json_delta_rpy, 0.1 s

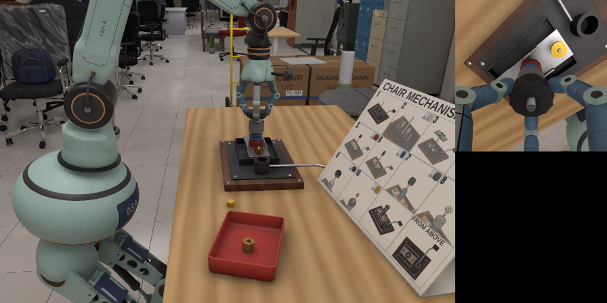R 382 120 989, -1 1 -100, -85 -53 0, 44, tips 0 -30 146, 27 15 146, -25 15 146. Base. Camera 454 -907 1304, -14 91 -39, 99 15 0

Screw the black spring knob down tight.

{"arm": {"grip": 0.21, "thumb": {"thumb_x": 0.0, "thumb_y": -4.1, "thumb_z": 1.6}, "index": {"index_x": 5.4, "index_y": 3.0, "index_z": 3.4}, "middle": {"middle_x": -5.1, "middle_y": 3.2, "middle_z": 2.6}}}
